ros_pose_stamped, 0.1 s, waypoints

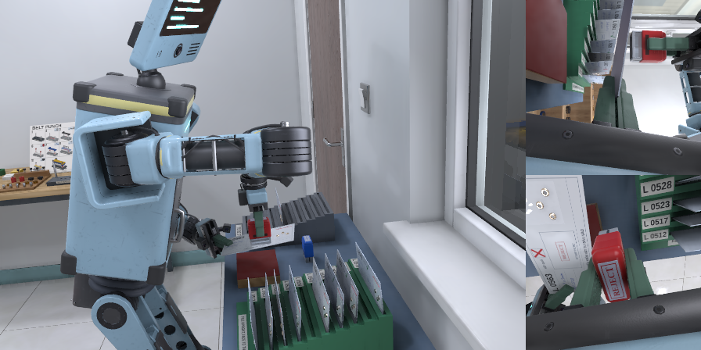R 287 -57 185, 1 3 -100, 5 -100 -3, 26. L 197 57 101, 57 -82 7, -21 -6 98, 0. Base. Camera 260 -1280 681, 4 96 -27, 99 -6 -8
right_pose: {position: {x: 0.2868, y: -0.0574, z: 0.1848}, orientation: {x: -1.000, y: -0.026, z: -0.005, w: 0.015}}
right_gripper: {position: 0.0262}
left_pose: {position: {x: 0.1971, y: 0.0566, z: 0.1013}, orientation: {x: 0.670, y: 0.134, z: 0.289, w: 0.671}}
left_gripper: {position: 0.0003}
base: {forward: 0.0000, left: 0.0000, turn_left: 0.000}

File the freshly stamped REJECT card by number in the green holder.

right_pose: {position: {x: 0.3036, y: -0.1086, z: 0.2348}, orientation: {x: -1.000, y: -0.001, z: -0.002, w: 0.001}}
right_gripper: {position: 0.0000}
left_pose: {position: {x: 0.2264, y: 0.0447, z: 0.1313}, orientation: {x: 0.673, y: 0.020, z: 0.312, w: 0.671}}
base: {forward: 0.0003, left: -0.0004, turn_left: 0.000}
